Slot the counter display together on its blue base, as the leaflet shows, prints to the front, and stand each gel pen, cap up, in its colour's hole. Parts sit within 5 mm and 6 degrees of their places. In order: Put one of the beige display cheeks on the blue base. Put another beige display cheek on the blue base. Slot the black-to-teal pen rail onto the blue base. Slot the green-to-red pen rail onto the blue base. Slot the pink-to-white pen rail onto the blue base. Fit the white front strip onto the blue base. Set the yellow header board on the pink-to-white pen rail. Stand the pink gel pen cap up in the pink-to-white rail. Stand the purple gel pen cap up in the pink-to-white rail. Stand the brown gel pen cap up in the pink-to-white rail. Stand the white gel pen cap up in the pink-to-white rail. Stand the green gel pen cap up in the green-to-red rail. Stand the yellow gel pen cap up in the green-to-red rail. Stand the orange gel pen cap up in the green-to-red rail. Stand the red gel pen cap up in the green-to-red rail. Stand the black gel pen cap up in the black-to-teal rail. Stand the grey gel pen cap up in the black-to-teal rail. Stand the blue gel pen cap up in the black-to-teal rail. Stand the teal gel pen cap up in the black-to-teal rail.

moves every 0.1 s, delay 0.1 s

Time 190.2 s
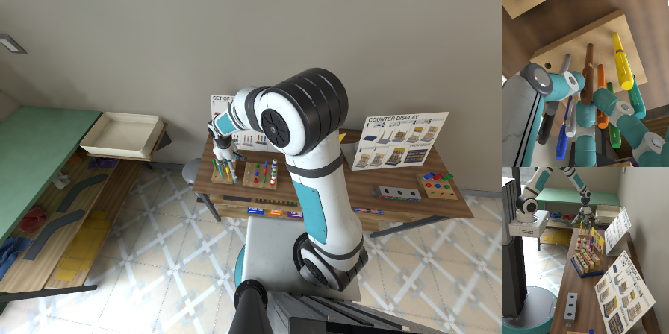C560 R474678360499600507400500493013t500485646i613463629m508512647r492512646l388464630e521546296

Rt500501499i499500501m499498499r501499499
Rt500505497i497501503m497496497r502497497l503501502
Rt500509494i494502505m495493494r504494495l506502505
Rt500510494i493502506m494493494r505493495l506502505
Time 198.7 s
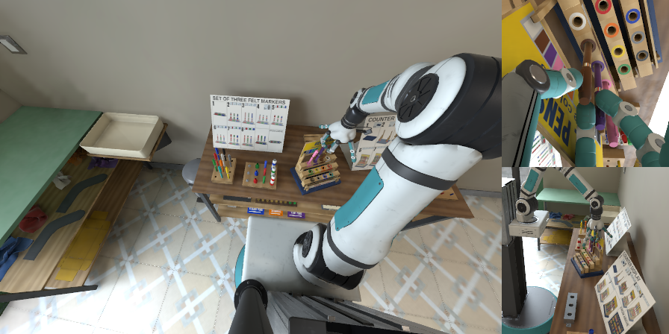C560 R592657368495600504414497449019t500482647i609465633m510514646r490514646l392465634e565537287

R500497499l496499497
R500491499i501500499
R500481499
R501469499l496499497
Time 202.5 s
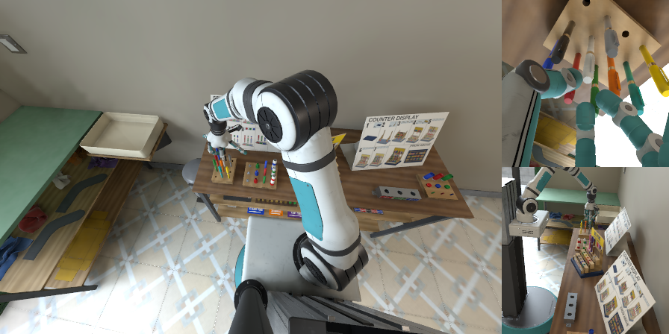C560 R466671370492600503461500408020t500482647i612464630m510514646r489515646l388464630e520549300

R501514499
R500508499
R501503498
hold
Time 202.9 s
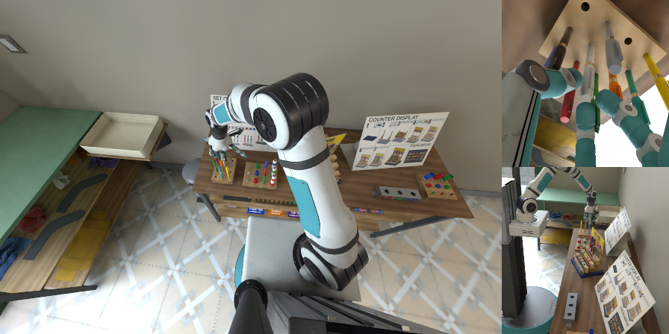C560 R466677370492600503461500408020t500482647i612464630m510514646r489515646l388464630e518552302

hold
Rt500502500i501500499m499499500r500499500
Rt500505500m497496500r502497500
Rt500505500
Rt500505500m497496500r503497500
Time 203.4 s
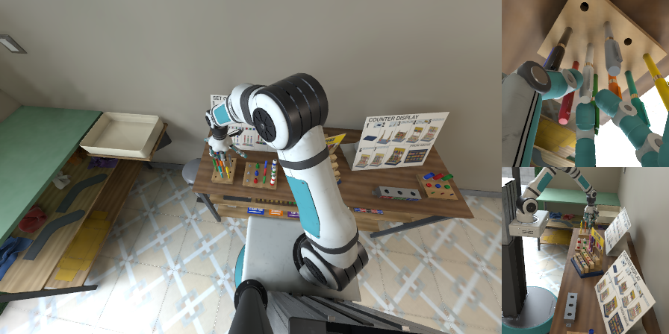C560 R466678369492600503461500408018t500484647i611464631m510513647r489515646l388464630e518552303

Rt500504500m498497500r503496500
hold
Rt500502499m499498499r500499500
Rt500505497i501500499m497495497r501498498l501500500
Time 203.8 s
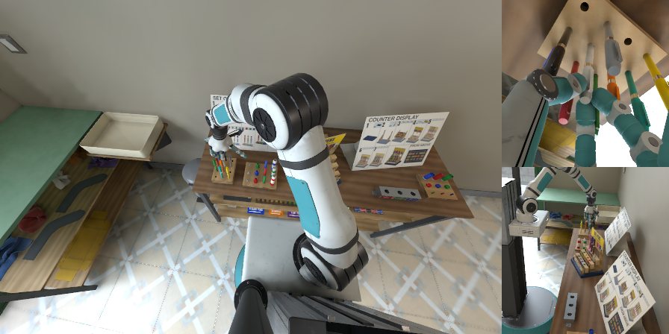C560 R466678370492600503461500408010t500488647i611464631m508511647r492511647l388464630e518552303

Rt500507496i497501503m496494496r503497497l504501503
Rt500506496i494502505r503497497l506502505
Rt500507496i493502505m496494496r503497497l505502504
Ri494502505l504501503
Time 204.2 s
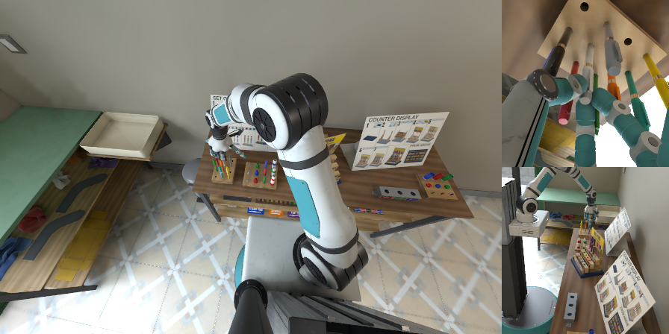C560 R466678369492600503461500408008t500489647i608465634m507510647r492511646l395466636e518552303

Ri497501502
Ri499500500
R501496499l499500500
R501490499
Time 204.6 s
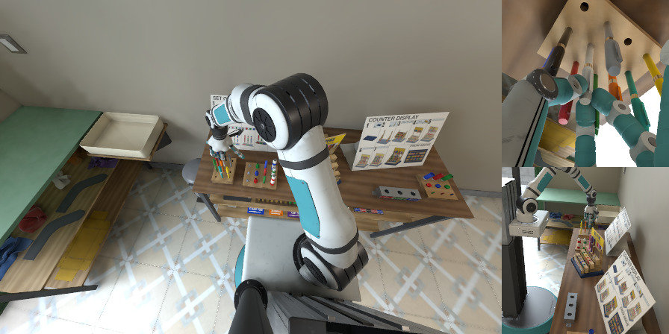C560 R466678369492600503461500408008t500489646i599468641m507510647r492511645l401468640e518552303

R501479499
R501466499i504499497l501500500
R500456499r503497498l503501502
R500452499
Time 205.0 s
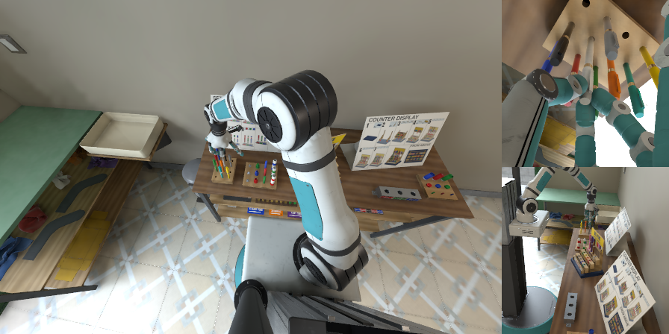C560 R466669369492600503461500408008t500489646i595469643m507510647r492511645l401468640e521548299

R501451499t500508496m495493496r504496498l504501502
R502450499t500509495m495492495r504495497l502501501
R507451499t500510494m494491494r505495496
R516455499500502499500l503501501
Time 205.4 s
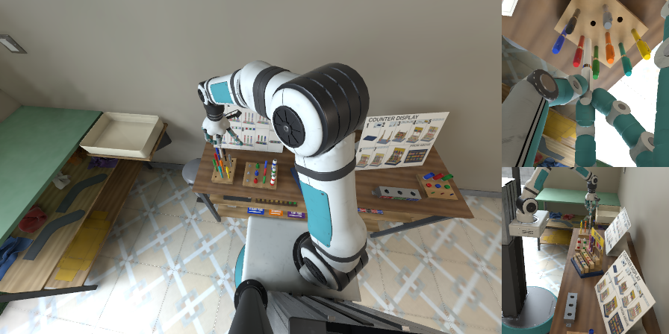C560 R466648370492600503461500408008t500490646i595469643m507510647r493511646l405469643e526542292

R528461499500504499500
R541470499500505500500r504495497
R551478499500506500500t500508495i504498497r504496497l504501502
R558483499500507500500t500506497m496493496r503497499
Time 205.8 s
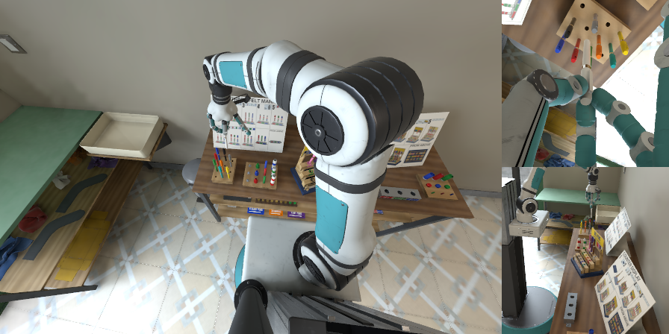C560 R478631370493600504456500410007t500490646i595469643m507510647r493511645l408470644e534537285

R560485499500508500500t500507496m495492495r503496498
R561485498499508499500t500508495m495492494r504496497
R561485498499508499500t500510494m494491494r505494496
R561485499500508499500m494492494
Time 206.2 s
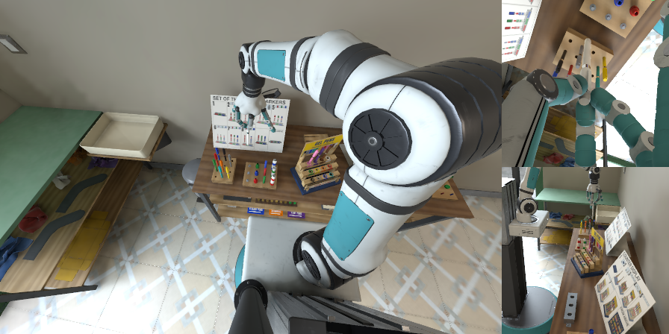C560 R503624370493600505446500416007t500490646i595469643m507509646r492511646l411471645e544533276

R562485499500508499500
R562485499500508499500t500509495m494493495
R561485499500508499500
R561485499500508499500
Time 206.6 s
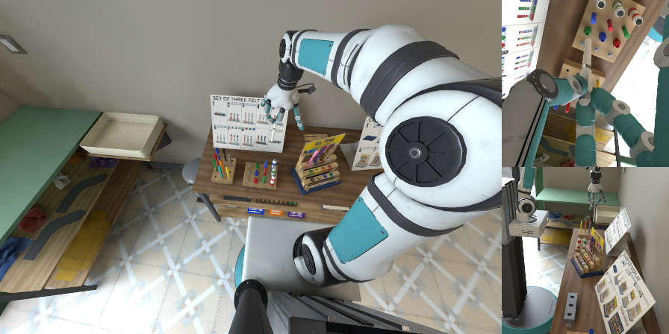C560 R530618370494600505436500423007t500490646i595469643m507509646r492511646l411471645e550531269

R562485500500508499500
R562485500500508500500
R562486500500508500500
R562486499500508499500
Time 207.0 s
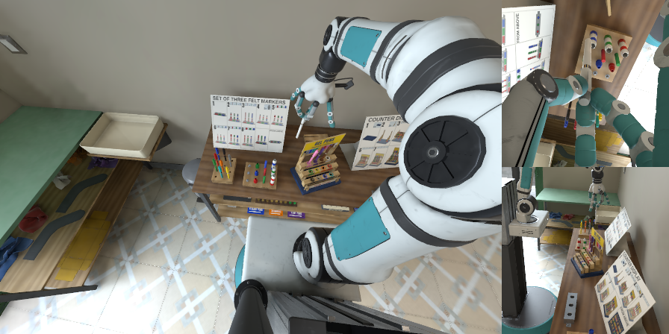C560 R556612371494600506427500431007t500490646i595469643m507509646r492511646l411471645e553530267

R562486499500508499500
R562486499500508499500
R558493500500508499500
R551508500500507499500
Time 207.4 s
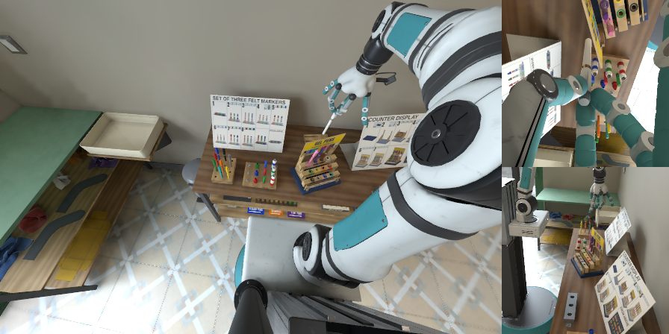C560 R580606371494600507420500440007t500490646i595469643m507509646r492511646l411471645e557531270

R538521499500505499500
R521528499500503499500
R508530499
R502531499
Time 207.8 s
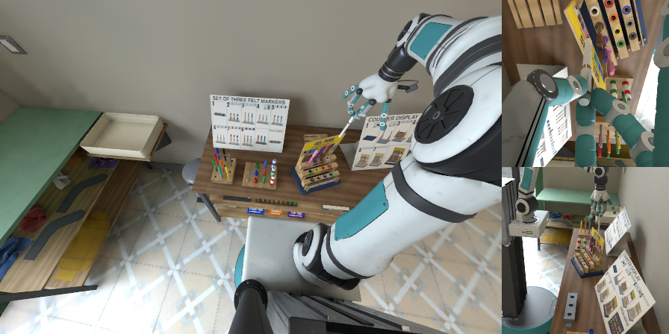C560 R599613371495600507415500448007t500490646i595469643m507509646r492511646l411471645e561532275

R500530499m493494495
R500530499
R500530499
R500530499
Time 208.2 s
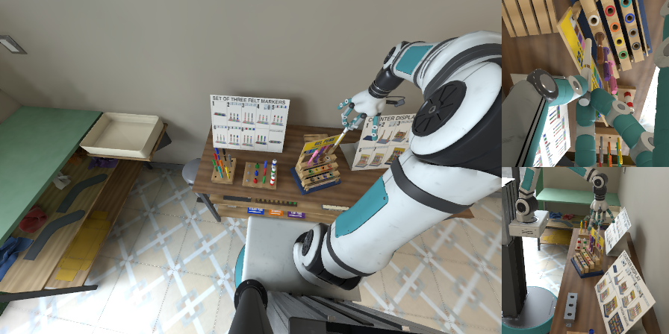C560 R600627371496600507415500448007t500490646i595469643m506509646r492511646l411471645e563533278

R500530499r506494495
R500530498
R500526499
R500521498
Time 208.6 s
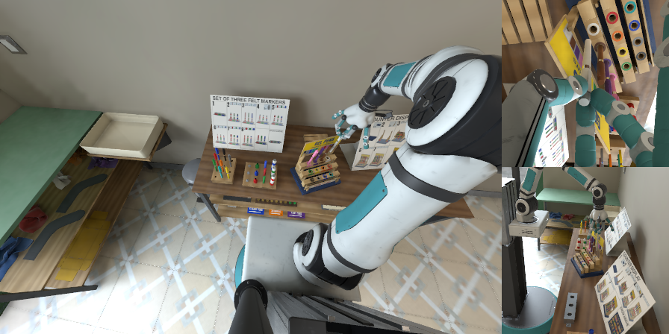C560 R600641371496600507415500448007t500490646i595469643m506509646r492511646l411471645e564535283

R500513499
hold
hold
hold
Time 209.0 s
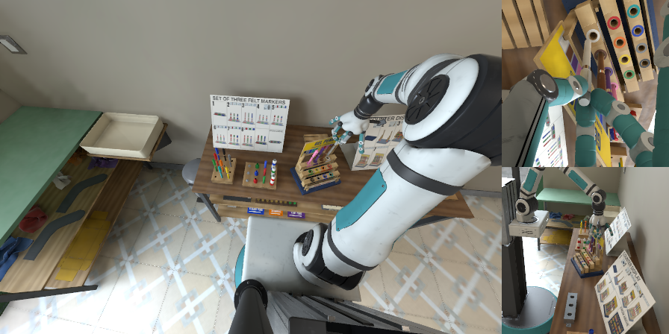C560 R600647371496600507415500448007t500490646i595469643m506509646r492511646l411471645e566536285

hold
R501500498
R501501498499500499500
R501503497497501499500
R501504497497501499500
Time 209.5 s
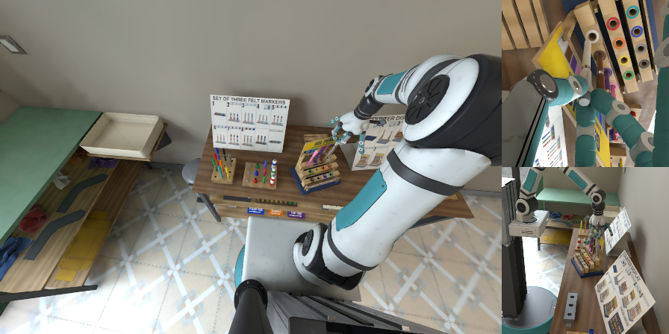C560 R600648371497600506415501448007t500490646i595469643m506509646r492511646l411471645e566536285

R501504498
R500504498
R500505498
R500505499
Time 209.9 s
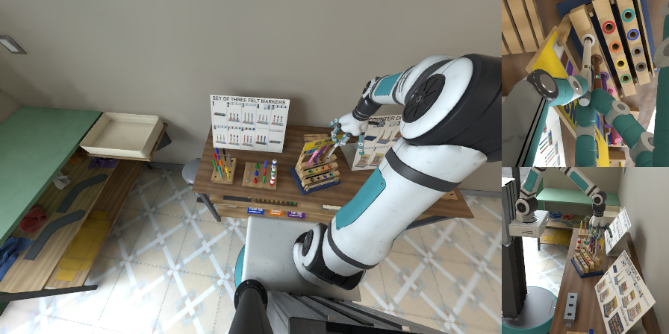C560 R600650370498600504414500448007t500490646i595469643m506509646r492511646l411471645e566537287

R500505499
R500505499
R500505499
R500505499
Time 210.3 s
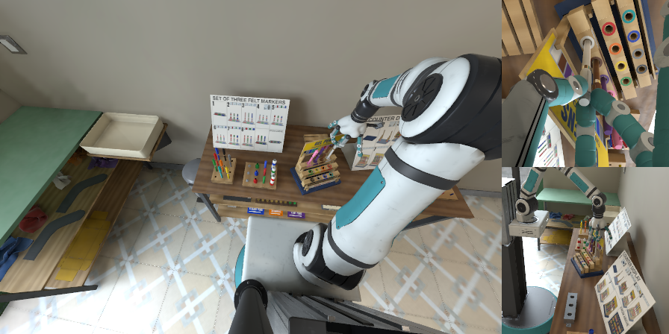C560 R600652370498600504414500448007t500490646i595469643m506509646r492511646l411471645e566537288

R500504499
R500504499
R501505499
R501505499
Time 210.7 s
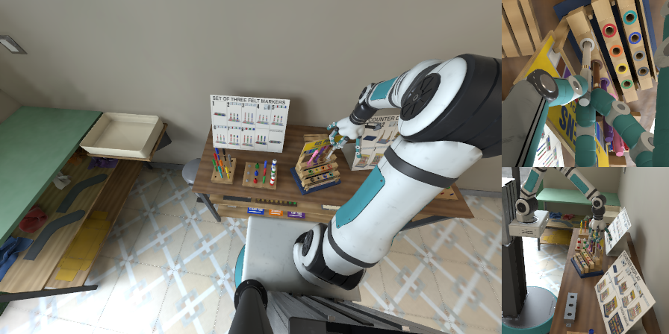C560 R600655370498600504414500448007t500490646i595469643m506509646r492511646l411471645e567538289

R500505499
R500505499
hold
hold
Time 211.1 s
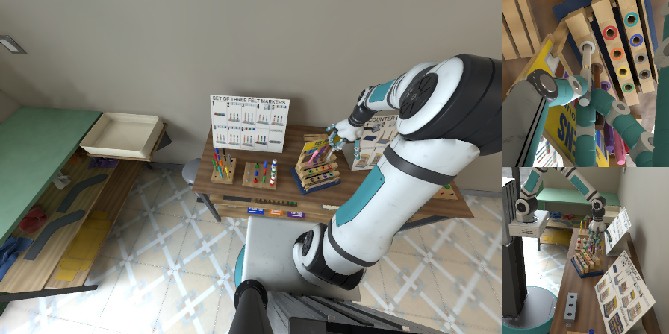C560 R600657370498600504414500448007t500490646i595469643m506509646r492511646l411471645e567538290

Rt499507496m494495496r505495496
Rt500503499i502500499m498498499r502498499
Rt500499500i501500500m501500500r500501500
Rm500501500
Rm500501500r500501500
Rt500499500m500501500r499501500
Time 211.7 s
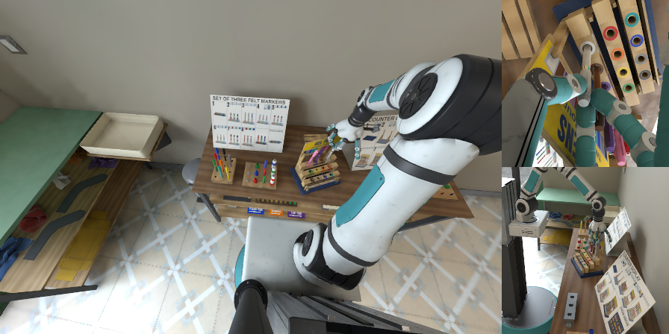C560 R600658370498600504414500448010t500488646i595469643m507510646r492512646l411471645e568538290

Rt500496500i503499498m502503500r498502500l496499498
Rt500494500m503503500r497503500
Ri505498497l493498496
Ri509497493m502502500r499501500l487496492
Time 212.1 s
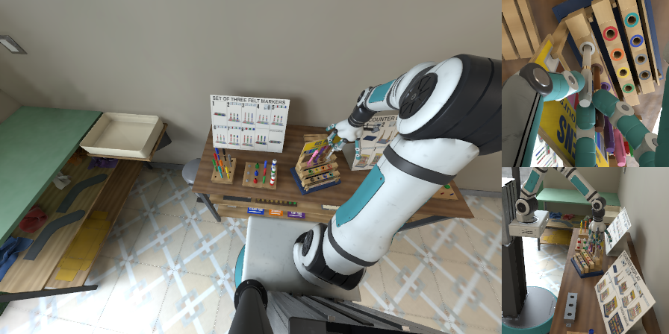C560 R600658370498600504414500448017t500484646i598468641m509513646r490514646l408470644e568539290

Ri511497491l485495490
Ri508498493l486495490
Rl490497492
Rl494498495
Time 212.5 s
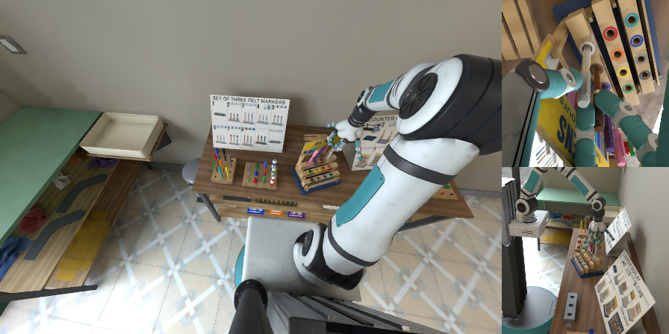C560 R600658370498600504414500448020t500482646i604466637m510514646r489515646l394466635e568538290

Ri505498496l496499497
hold
R500498499
R500493499i504499496
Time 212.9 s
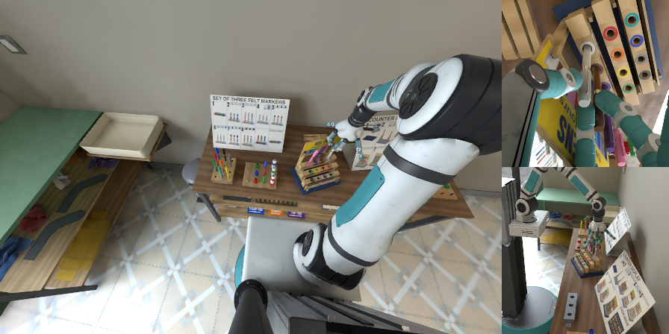C560 R600658370498600504414500448020t500482646i608465634m510514646r489515646l387464630e568538290

R500485499i504499496l499500499
R500472499
R499461499
R495455499i506498494l498499498
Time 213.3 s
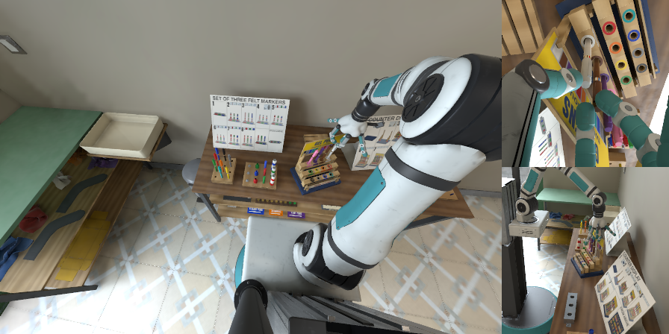C560 R600649370498600504414500448020t500482646i608465633m510514646r489515646l389464631e566537287

R488456498499499500500t500499501m501501501r500500501
R473469498499498500500i504498496
R458487497500497500500t500499500i504499496m501501500l500500499
R447503497500496500500i504499496
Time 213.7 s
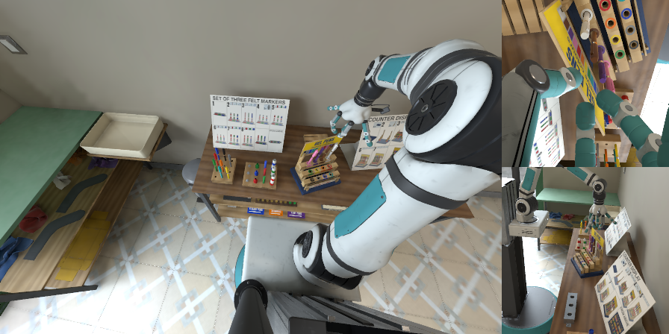C560 R591633370498600503415500447021t500481647i610464632m511515647r489515647l387463629e561534279

R442512496499495500500
R441516496499495500500
R441516496500495500500l500500501
R441516496500495501500
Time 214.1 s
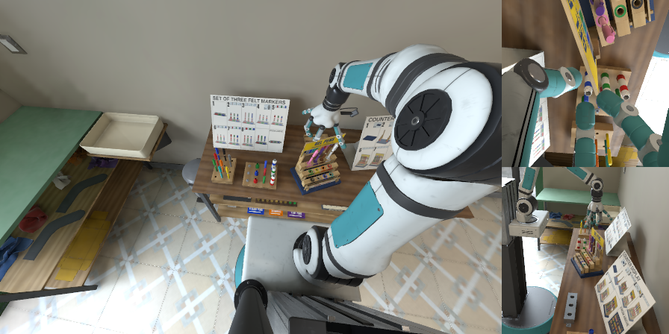C560 R570638369499600502419501441022t500481646i611464631m511515646r489515647l388464629e555532276

R441517495500496501500l500500501
R441517496500496500500
R441516496500495500500
R441517496499495501500l499500499
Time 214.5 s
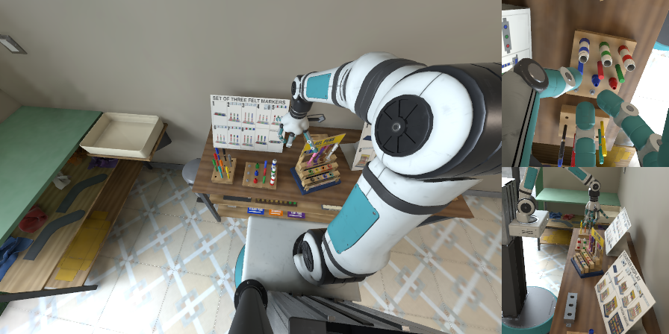C560 R540646367500600502424501435022t500481646i611464631m511515646r489515647l388464630e550532277

R441517496499495501500
R441517496500496501500
R441517496500496501500l498499498
R441517497500495501500
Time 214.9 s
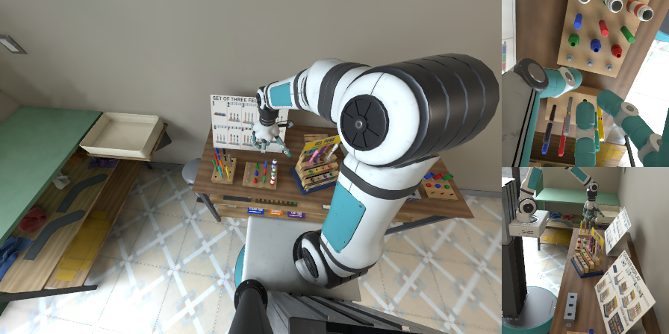C560 R514654365500600501428501430022t500481646i611464631m511515646r489515647l389464631e543535283

R441516497500495501500
R441516496500496501500
R441516496500496501500
R441517497500495501500
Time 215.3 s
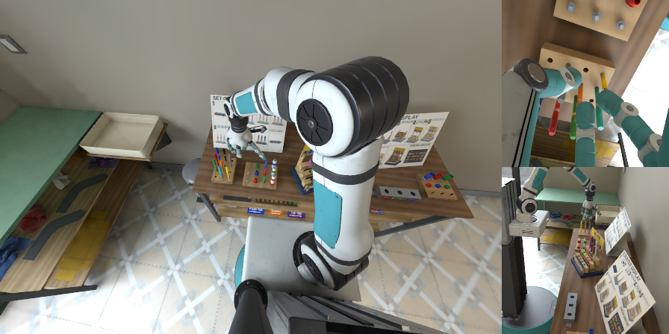C560 R487662363501600500434501425022t500481646i611464631m511515646r489515647l387463629e532540290

R442517497500495501500
R448515497500496501500
R456512497500497501500
R470508498500498501500
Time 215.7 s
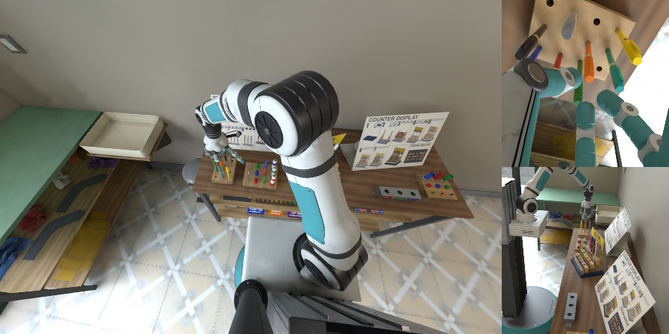C560 R463669362501600500439501421022t500481646i611464631m511515646r489515647l387463629e519548296

R482504499500498501500
R492501499
hold
hold
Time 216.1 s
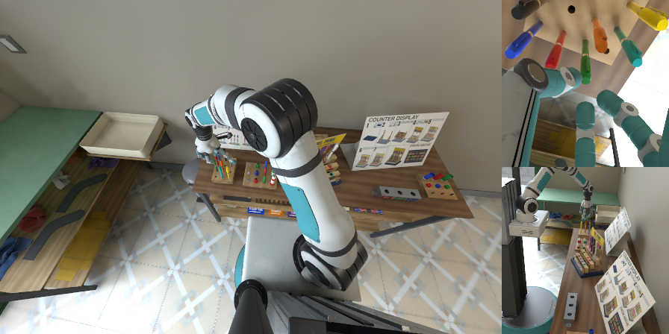C560 R456671361500600500441500419022t500481646i611464631m511515646r489515647l387463629e513552298

hold
hold
R502503499
R502507499500501500500
R501510499
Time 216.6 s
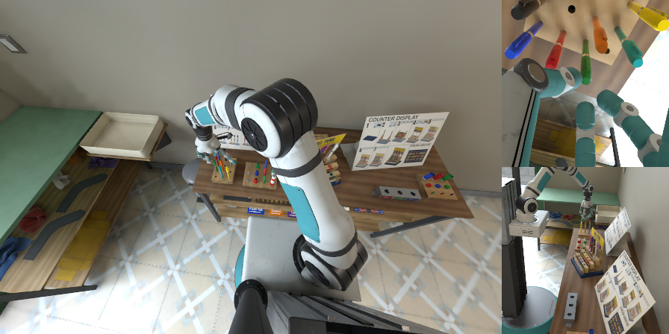C560 R456671361500600500441500420022t500481646i611464631m511515646r489515647l387463629e513552299

R501512499
R501510499
R501507499
R501503499
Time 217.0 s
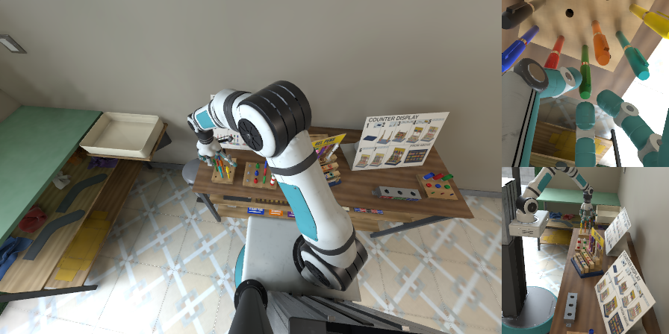C560 R456676361500600500440500420022t500481646i611464631m511515646r489515647l387463629e512554300

hold
hold
Rt500503500i502499498m498498500r502497499
Rt500505500m498496500r503495499
Rm497496500r503496500
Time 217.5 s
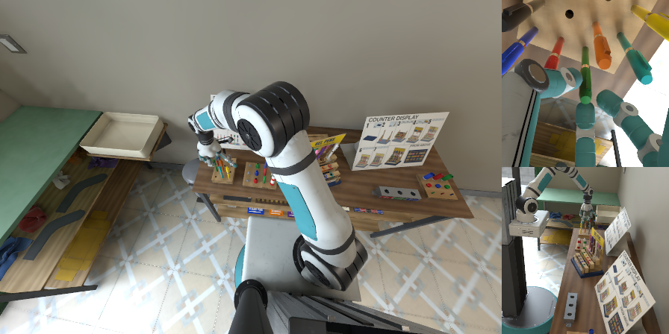C560 R456678361500600500440500420019t500483646i611464631m510515646r490514647l387463629e512554301

Rt500505500m497496500r503496500
Rt500504500m497496500r503497500
Rt500502499m499498499r502498499l501500501
Rt500506497i499500500m497495497r503495497l503501503
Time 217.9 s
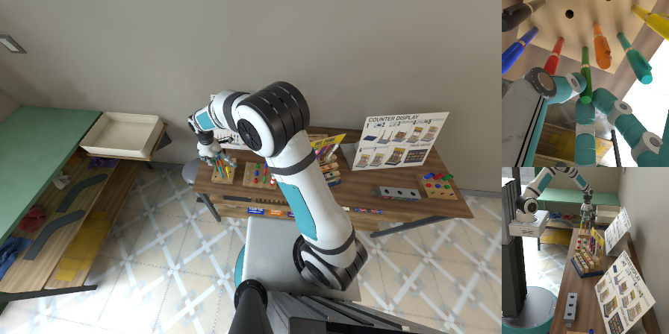C560 R456678361500600500440500420010t500488647i611464631m508511647r493510647l387463629e512554301

Rt500510494i496501503m495493495r505493495l506502505
Rt500510494i494502505m494493495r505493495l508503507
Rt500510494i495502504m494493495r506493495
Rt500509495i497501503l506502505
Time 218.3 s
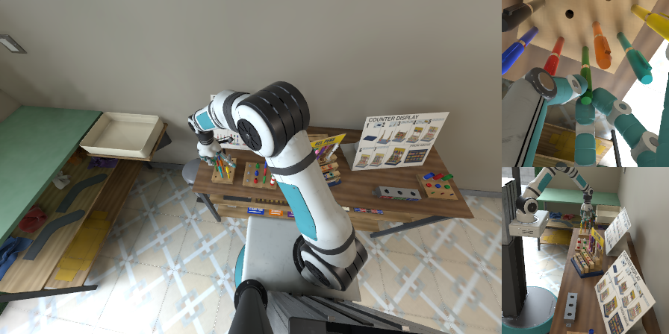C560 R456678361500600500440500420007t500489646i603466637m507510646r493509646l393465635e512554301

Rl506502505
Ri499500500l506502504
R501496499i498500501
R501490499i496501502
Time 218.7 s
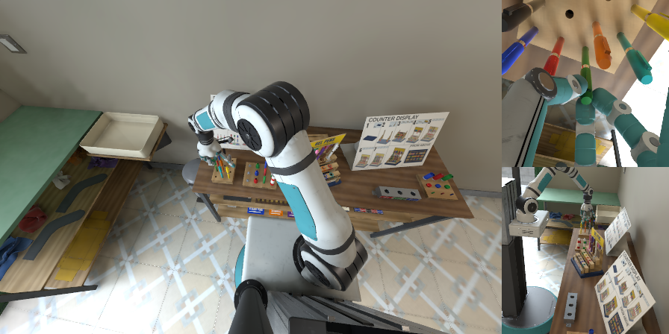C560 R456678361500600500440500420007t500489646i600468640m507510646r493509646l400468640e512554301

R501479499i495502503l504501502
R501467499i495502503l505502503
R501458499i495502503m494493495l505502503
R501454498l504501502
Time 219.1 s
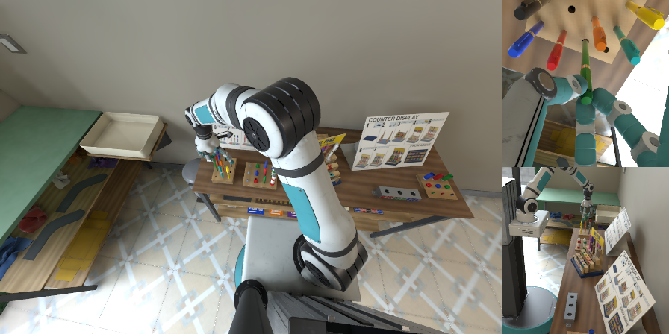C560 R456667361500600500440500420007t500489646i595469643m507510646r493509646l405469642e514551298

R501453499
R501453499l503501501
R507454499500503500500
R516457498500507500500i499500500l503501501
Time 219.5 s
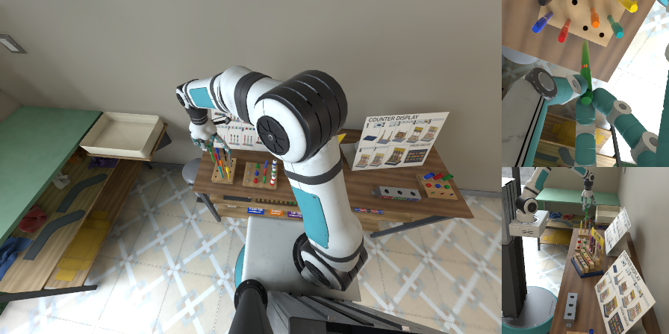C560 R457647361500600500440500420007t500489646i592470644m507510646r493509646l409470644e519545292

R528466497500513500500
R541480496499519500500
R551492495499524499500i498501501
R557500495500527499500
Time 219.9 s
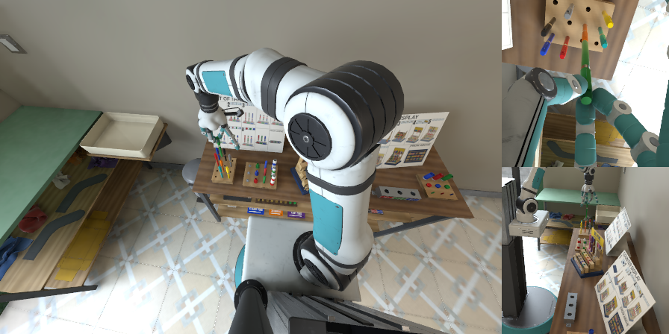C560 R471635361500600500423499437007t500489646i591470644m507510646r493509646l411471645e529538285

R559503495500528500500
R560504495500528500500
R560504495500528499500
R560503494500529499500
